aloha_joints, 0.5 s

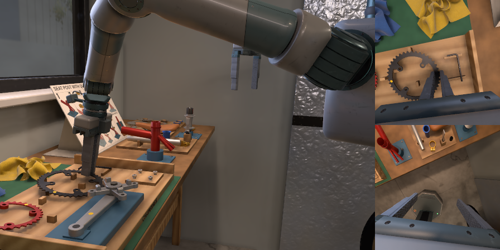R joints 111 32 -91 113 -69 93 -99, 510 -113 1087, 0 0 -100, 0 -100 0, 128. L joints -60 132 25 92 106 -46 58, 637 486 848, 12 7 -99, 48 -88 0, 17. Torso joints 670. Camera -173 958 1158, 66 -73 -18, -73 -68 4
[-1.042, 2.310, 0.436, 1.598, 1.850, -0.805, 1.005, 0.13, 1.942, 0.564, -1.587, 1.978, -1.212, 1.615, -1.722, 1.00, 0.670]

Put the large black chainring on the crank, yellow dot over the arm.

[-0.869, 2.248, 0.413, 1.698, 1.894, -0.935, 0.997, 0.00, 1.942, 0.564, -1.587, 1.979, -1.212, 1.614, -1.721, 1.00, 0.670]
